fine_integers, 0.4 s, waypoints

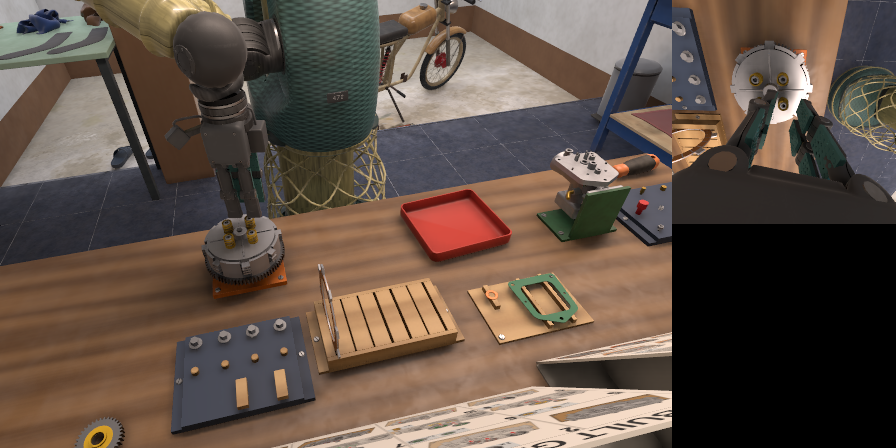R 707 -304 127, 0 1 -100, -95 32 1, 28. Base. Camera 1266 -307 529, -73 19 -65, 29 96 -4
70720,-30436,12713,-18263,25554,134,2801,0,0,0

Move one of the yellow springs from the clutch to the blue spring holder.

70867,-30531,11594,-18296,25539,144,2001,13,7,-1
